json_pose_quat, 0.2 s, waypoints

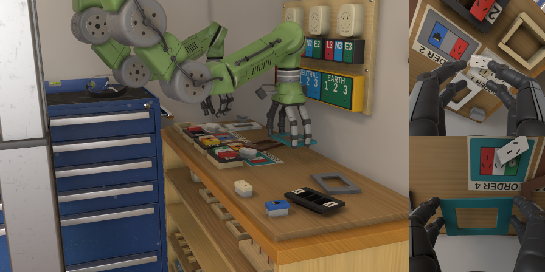R 538 -98 80, 1 0 -100, -4 100 0, 111, tips 18 -64 148, 18 63 147, -18 63 147, -18 -64 147. L 465 283 83, -1 -1 -100, -55 83 0, 31, tips 18 24 147, 18 -23 147, -18 -24 146, -18 24 147. Base. Camera -22 -1155 391, 29 92 -25, 95 -30 -2
{"right": {"position": [0.538, -0.098, 0.080], "rotation": [0.005, -0.022, 1.000, 0.000], "gripper": 0.111, "thumb": [0.018, -0.064, 0.148], "index": [0.018, 0.063, 0.147], "middle": [-0.018, 0.063, 0.147], "ring": [-0.018, -0.064, 0.147]}, "left": {"position": [0.465, 0.283, 0.083], "rotation": [0.004, 0.288, -0.958, 0.002], "gripper": 0.031, "thumb": [0.018, 0.024, 0.147], "index": [0.018, -0.023, 0.147], "middle": [-0.018, -0.024, 0.146], "ring": [-0.018, 0.024, 0.147]}, "base": [0.000, 0.000, 0.000]}

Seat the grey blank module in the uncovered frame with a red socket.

{"right": {"position": [0.499, -0.089, 0.086], "rotation": [0.002, -0.020, 1.000, 0.000], "gripper": 0.097, "thumb": [0.018, -0.056, 0.149], "index": [0.018, 0.049, 0.150], "middle": [-0.018, 0.048, 0.150], "ring": [-0.018, -0.049, 0.149]}, "left": {"position": [0.520, 0.322, 0.083], "rotation": [-0.001, 0.492, -0.870, 0.001], "gripper": 0.032, "thumb": [0.018, 0.023, 0.146], "index": [0.018, -0.024, 0.147], "middle": [-0.018, -0.023, 0.146]}}
